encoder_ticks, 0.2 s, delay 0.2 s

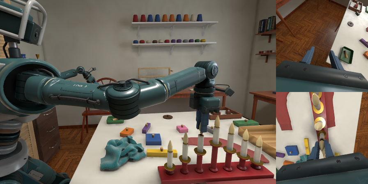R joints 77 63 -57 53 -108 103 -159, 487 -584 966, 0 0 -100, -56 -83 0, 17. L joints 60 66 -47 93 -99 61 -4, 589 365 1011, 65 -28 -71, -41 -91 -2, 50. Torso joints 362. Base. Camera -14 -789 1206, 66 72 -20, 73 -68 -3
2924,2760,1399,2649,819,3220,237,17,2733,2803,1515,3107,921,2743,2002,50,362,0,0,2048

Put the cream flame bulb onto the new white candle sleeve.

2904,2765,1398,2658,827,3203,243,14,2733,2803,1516,3107,921,2743,2002,50,362,0,0,2048
